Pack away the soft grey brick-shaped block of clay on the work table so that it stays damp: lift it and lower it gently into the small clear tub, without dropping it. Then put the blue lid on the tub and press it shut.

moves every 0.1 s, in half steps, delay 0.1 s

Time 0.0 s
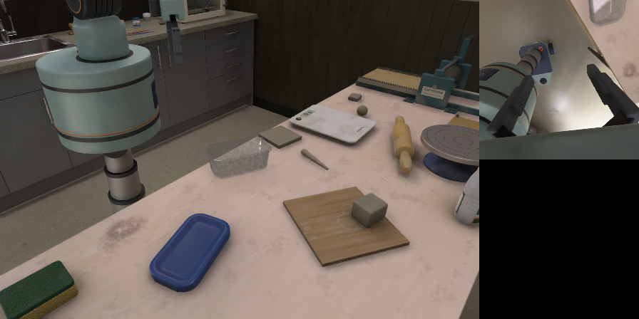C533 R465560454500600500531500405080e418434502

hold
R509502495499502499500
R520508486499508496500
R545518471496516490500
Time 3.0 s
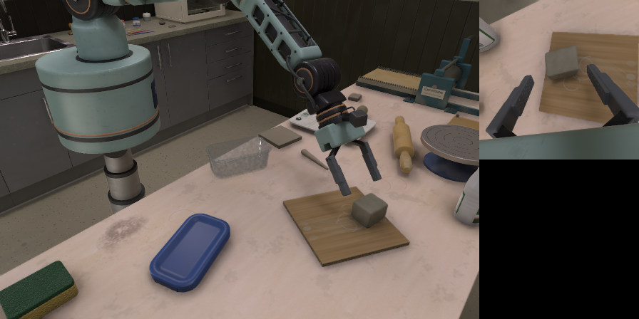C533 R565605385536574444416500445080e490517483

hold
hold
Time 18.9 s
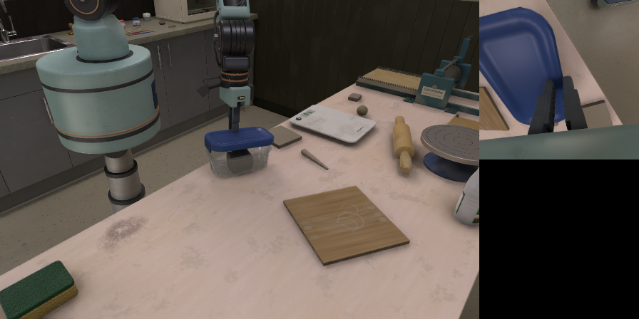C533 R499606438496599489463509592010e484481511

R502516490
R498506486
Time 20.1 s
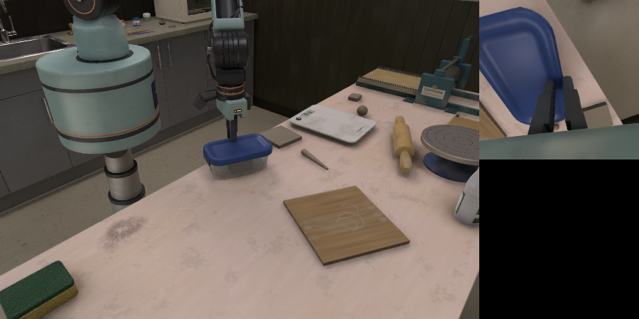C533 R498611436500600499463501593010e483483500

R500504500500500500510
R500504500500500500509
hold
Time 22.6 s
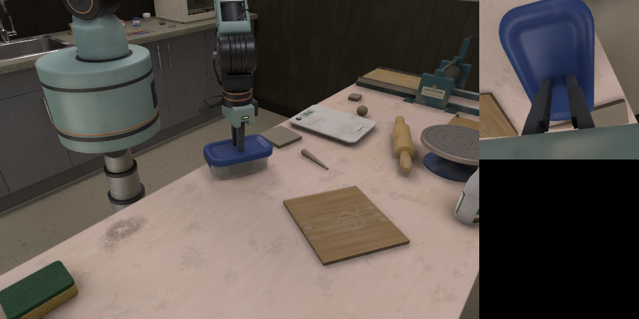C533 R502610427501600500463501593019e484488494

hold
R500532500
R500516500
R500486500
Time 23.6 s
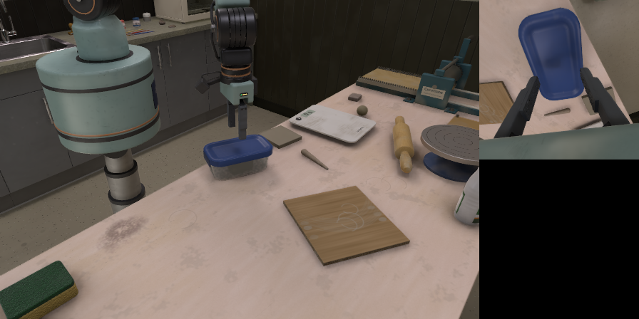C533 R501595427500600500463500593059e480478500

R486428511
R491460505
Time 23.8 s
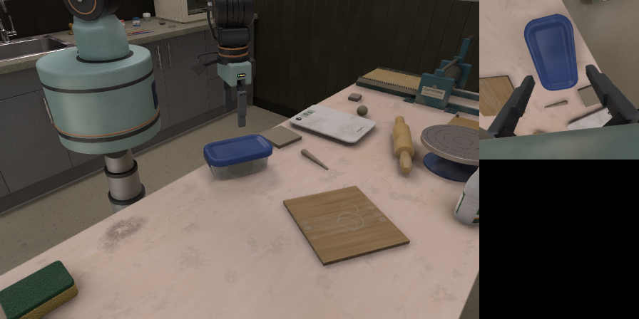C533 R500585429500600500463500593080e477472503

R497482503
hold
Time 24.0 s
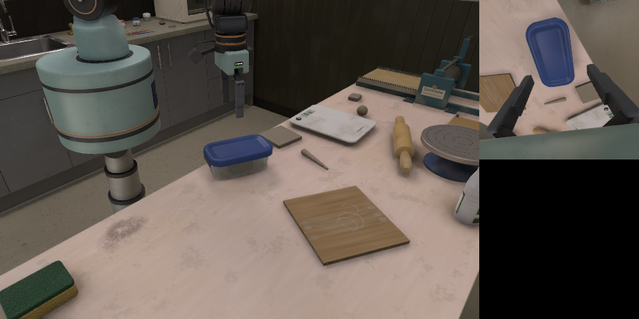C533 R499581429500600500463500593080e475469505

hold
hold
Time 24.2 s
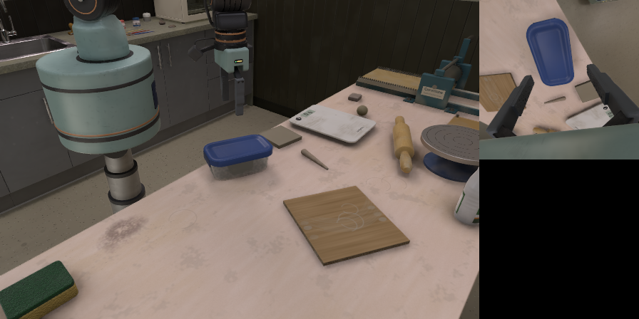C533 R499580429500600500463500593080e475469505

hold
hold
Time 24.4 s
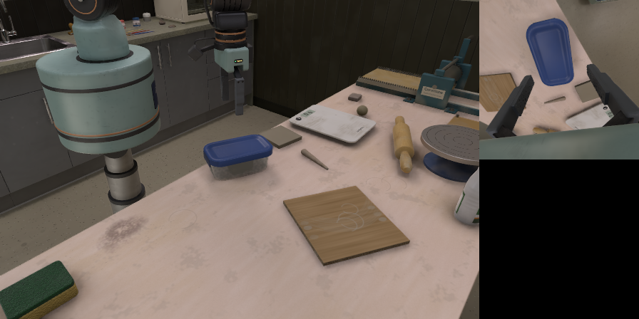C533 R499580429500600500463500593080e475469505

hold
hold
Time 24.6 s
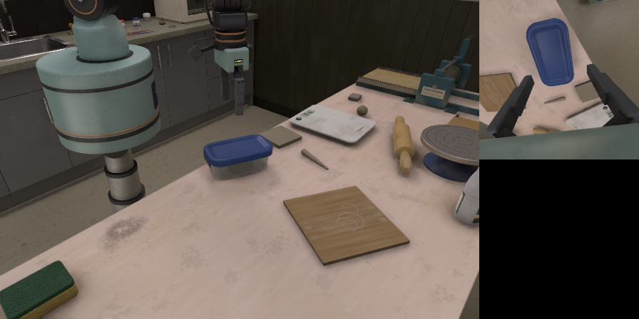C533 R499580429500600500463500593080e475469505

hold
hold
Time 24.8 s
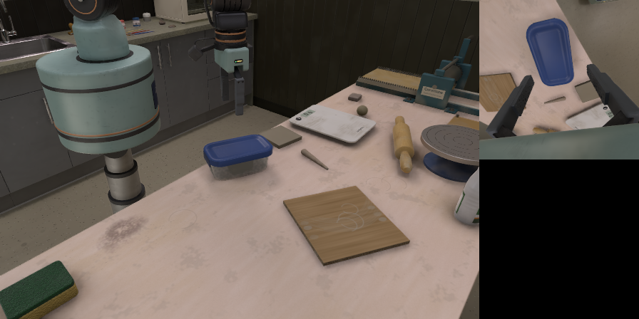C533 R499580429500600500463500593080e475469505

hold
hold
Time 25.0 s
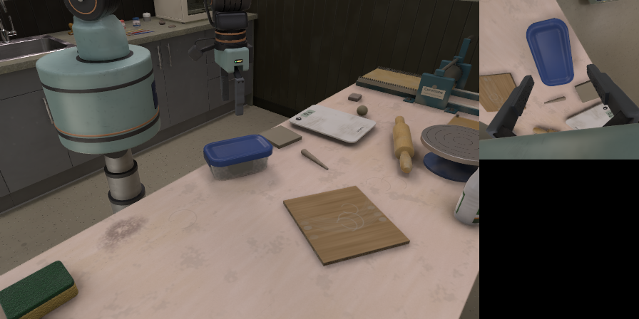C533 R499580429500600500463500593080e475469505

done
